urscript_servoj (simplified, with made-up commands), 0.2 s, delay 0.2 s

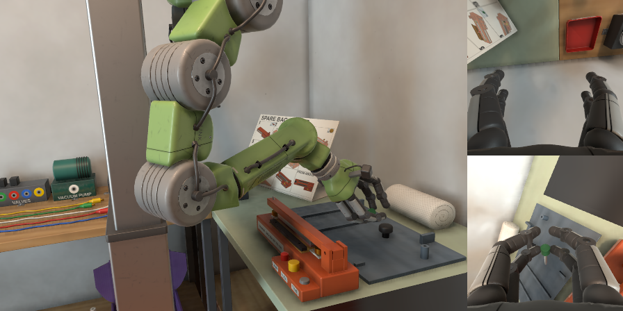R joints -30 -45 20 126 132 74 -13, 393 -136 147, 72 -6 -69, -63 -46 -62, 12, tips 19 -14 146, 18 14 147, -18 15 147, -18 -15 147. L joints 80 23 61 38 129 135 43, 184 770 329, 5 25 -97, -99 12 -2, 126, tips 18 74 147, 18 -74 147, -18 -74 147, -18 74 147. Torso joints 816. Base. Camera -116 -852 472, 25 94 -22, 96 -27 -6
right: servoj([-0.5155, -0.7839, 0.3525, 2.1991, 2.3102, 1.2928, -0.2351])
right: rq_move(231)
right: set_thumb([0.019, -0.014, 0.146])
right: set_index([0.018, 0.014, 0.147])
right: set_middle([-0.018, 0.015, 0.147])
right: set_ring([-0.018, -0.015, 0.147])
left: servoj([1.3924, 0.3988, 1.0602, 0.6603, 2.2598, 2.3625, 0.7432])
left: rq_move(0)
left: set_thumb([0.018, 0.074, 0.147])
left: set_index([0.018, -0.074, 0.147])
left: set_middle([-0.018, -0.074, 0.147])
left: set_ring([-0.018, 0.074, 0.147])
set_torso([0.816])
set_base([0.000, 0.000, 0.0000])

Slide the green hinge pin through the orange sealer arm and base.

right: servoj([-0.5905, -0.8506, 0.3461, 2.2833, 2.2803, 1.4264, 0.0434])
right: rq_move(230)
right: set_thumb([0.019, -0.014, 0.147])
right: set_middle([-0.018, 0.008, 0.144])
right: set_ring([-0.018, -0.008, 0.144])
